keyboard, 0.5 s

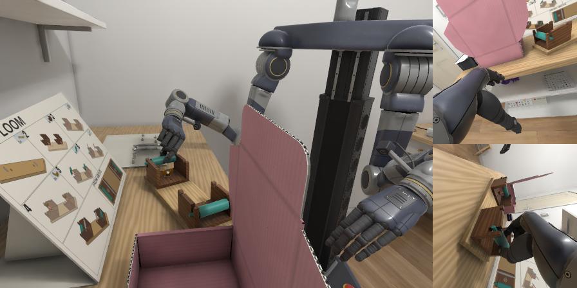R -150 317 731, -42 76 -50, 53 -25 -81, 8, tips 15 31 124, 16 64 125, 7 45 62, -10 43 56, -22 42 51. L 273 343 415, -35 93 10, 82 25 51, 96, tips 15 12 123, 21 -106 124, 4 -106 125, -13 -107 122, -28 -104 102. Base. Camera 391, 1 34 94, 100 -3 0

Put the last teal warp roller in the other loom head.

R> a1 f9 w1 x8
